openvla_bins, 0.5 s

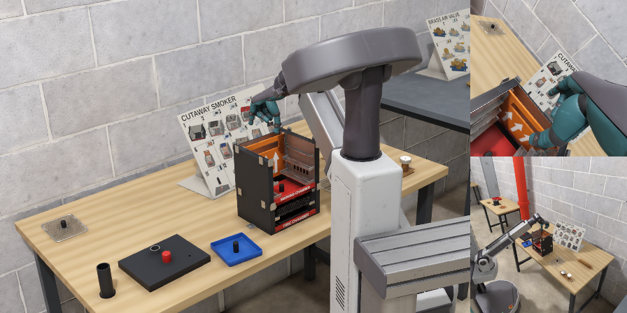R 86 -94 1815, 3 88 47, -79 -27 55, 51, tips 15 3 124, 18 94 122, 5 44 104, -10 41 102, -23 47 100. Base. Camera 959, -6 -91 -41

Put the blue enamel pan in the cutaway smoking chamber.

128 128 129 128 130 129 169 128 129 128 128 126 128 128 126 124 129 126 121 128 125 115 128 128 128
